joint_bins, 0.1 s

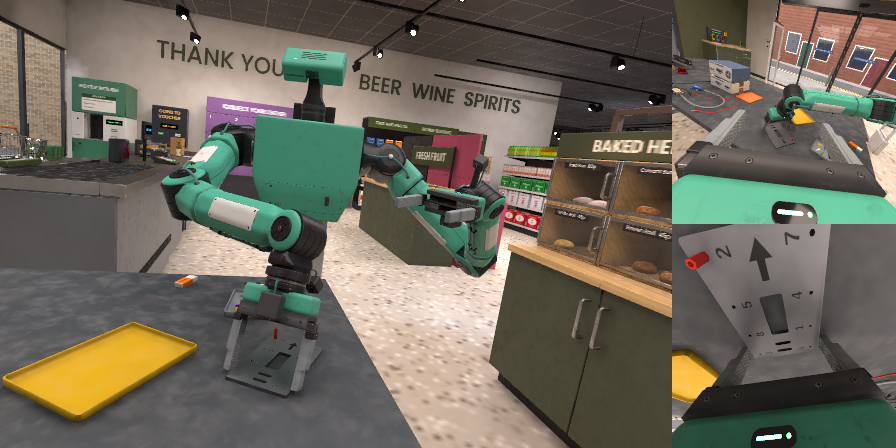R joints 74 1 -75 50 -133 81 -112, 802 -5 15, 37 -13 -92, 34 94 0, 100. L joints 21 47 -4 118 -85 46 -26, 599 250 255, 61 -79 -9, -79 -61 5, 110. Torso joints 564. Camera 1326 50 343, -98 5 -18, 3 99 11

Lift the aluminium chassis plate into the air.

131 129 129 131 130 131 127 207 135 125 122 121 135 134 127 162 128
